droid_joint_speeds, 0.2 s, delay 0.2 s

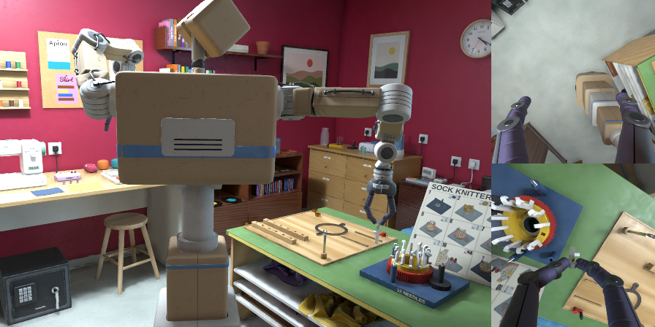R joints 83 124 -110 109 -64 -3 18, 47 -604 947, 1 1 -100, 58 81 1, 7, tips 0 -13 146, 0 11 146. L joints 128 20 -125 72 -84 40 -137, 453 279 1206, 0 0 -100, 0 -100 0, 126, tips 0 75 146, 0 -74 147. Torso joints 620. Base. Camera -1189 4 1380, 97 -12 -19, -12 -99 2

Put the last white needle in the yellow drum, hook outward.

[0.13, 0.05, -0.28, -0.40, 0.17, 0.06, 0.12, 1.00, 0.000, 0.000, 0.000, 0.000, 0.000, 0.000, 0.00, -0.01, -0.01, -0.01, 0.00, 0.01, -0.01, 0.00, 0.000, 0.000, 0.000, 0.000, 0.000, 0.000, -0.001, 0.000, 0.000, 0.00]
